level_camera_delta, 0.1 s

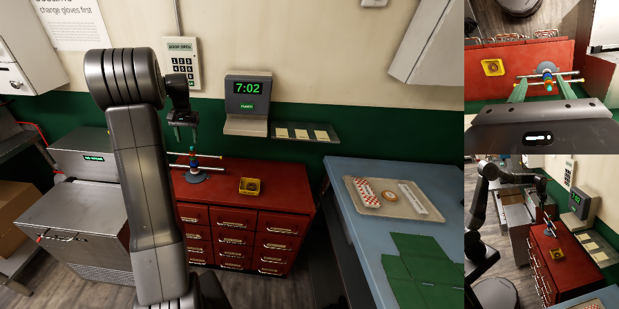R -187 452 681, 0 100 0, -99 -1 13, 60. Base. Camera 756, 0 62 79, 100 0 0

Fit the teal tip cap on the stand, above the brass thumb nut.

R504495469499500500500 B500500500
